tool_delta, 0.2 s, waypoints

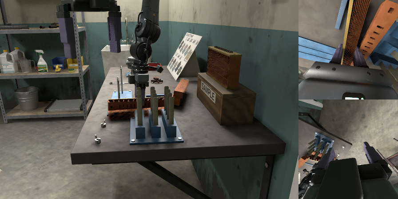R -114 59 495, 0 100 0, -73 0 -68, 94. L -46 328 930, -5 100 -3, 27 -2 -96, 34. Base. Camera 374, -1 33 95, 100 2 0

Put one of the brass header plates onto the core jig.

R500500500 L500501477500500500466 B500500500
